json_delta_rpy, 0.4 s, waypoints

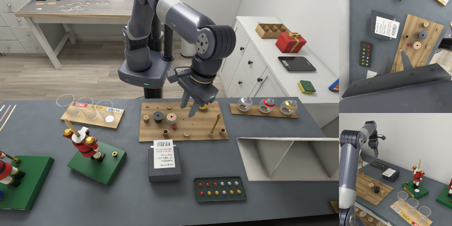R 500 365 255, 11 -13 -99, -65 -76 3, 32. Base. Camera 839 378 667, -59 -13 -79, -25 97 3

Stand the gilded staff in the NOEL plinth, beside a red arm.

{"arm": {"position": {"x": -74.0, "y": 118.6, "z": -25.7}, "rotation": {"roll": 7.4, "pitch": 6.0, "yaw": 5.0}}}
